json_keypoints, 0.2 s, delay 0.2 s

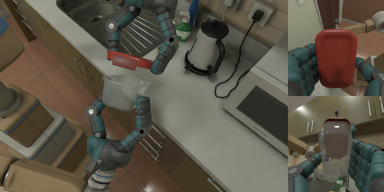R 544 123 326, -14 83 53, 99 17 0, 69, tips 0 -49 180, 43 46 183, 14 46 183, -14 46 183, -43 46 183. L 535 204 406, 12 -73 -67, -99 -16 0, 92, tips 0 61 180, 43 -56 184, 14 -56 184, -14 -56 184, -43 -56 184. Camera 703 -85 757, -24 48 -84, 88 48 2
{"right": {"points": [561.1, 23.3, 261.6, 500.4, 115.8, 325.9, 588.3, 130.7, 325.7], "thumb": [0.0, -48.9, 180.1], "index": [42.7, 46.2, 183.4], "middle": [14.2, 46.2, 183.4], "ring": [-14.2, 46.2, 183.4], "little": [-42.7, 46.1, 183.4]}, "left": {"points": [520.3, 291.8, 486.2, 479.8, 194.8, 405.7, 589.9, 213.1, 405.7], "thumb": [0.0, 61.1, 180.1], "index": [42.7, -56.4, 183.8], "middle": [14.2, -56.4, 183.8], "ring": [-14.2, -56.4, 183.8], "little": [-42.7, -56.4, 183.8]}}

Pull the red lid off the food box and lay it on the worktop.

{"right": {"points": [560.9, 23.8, 262.0, 507.5, 117.6, 326.2, 580.8, 130.0, 326.1], "thumb": [0.0, -27.1, 176.2], "index": [42.7, 35.0, 182.5], "middle": [14.2, 35.0, 182.5], "ring": [-14.2, 35.0, 182.5], "little": [-42.7, 35.0, 182.5]}, "left": {"points": [526.5, 312.0, 475.0, 493.9, 212.3, 399.3, 586.9, 236.5, 389.0], "thumb": [0.0, 36.9, 178.3], "index": [42.7, -45.5, 183.5], "middle": [14.2, -45.5, 183.5], "ring": [-14.2, -45.5, 183.5], "little": [-42.7, -45.5, 183.5]}}
